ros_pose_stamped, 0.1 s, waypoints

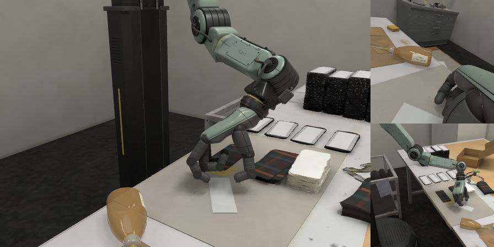R 528 -470 28, 21 -31 -93, -82 -57 0, 30, tips 22 23 129, 22 91 131, 8 53 90, -14 48 80. Camera 825 -1025 380, -54 77 -33, 82 58 0
pose: {position: {x: 0.5277, y: -0.4700, z: 0.0280}, orientation: {x: 0.870, y: -0.455, z: 0.166, w: 0.090}}
gripper: {position: 0.0298}
thumb: {thumb_x: 0.0221, thumb_y: 0.0228, thumb_z: 0.1290}
index: {index_x: 0.0218, index_y: 0.0906, index_z: 0.1308}
middle: {middle_x: 0.0079, middle_y: 0.0527, middle_z: 0.0896}
ring: {ring_x: -0.0137, ring_y: 0.0484, ring_z: 0.0796}

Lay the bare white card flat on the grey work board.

pose: {position: {x: 0.5276, y: -0.4699, z: 0.0243}, orientation: {x: 0.872, y: -0.450, z: 0.170, w: 0.090}}
thumb: {thumb_x: 0.0220, thumb_y: 0.0234, thumb_z: 0.1290}
index: {index_x: 0.0221, index_y: 0.0899, index_z: 0.1308}
middle: {middle_x: 0.0079, middle_y: 0.0527, middle_z: 0.0897}
ring: {ring_x: -0.0132, ring_y: 0.0479, ring_z: 0.0793}
